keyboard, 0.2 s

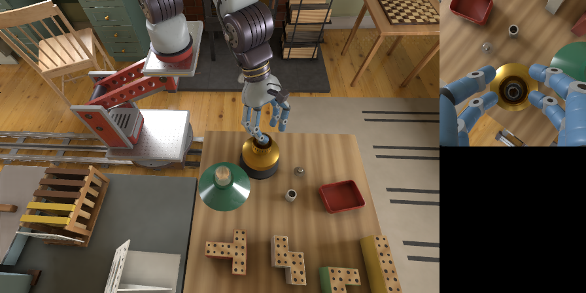R 98 492 339, 24 91 -35, -83 0 -56, 38, tips 18 -27 146, 18 27 147, -18 27 147, -18 -27 147. Base. Camera 702, -5 86 51, 100 6 0

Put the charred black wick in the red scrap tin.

> f5
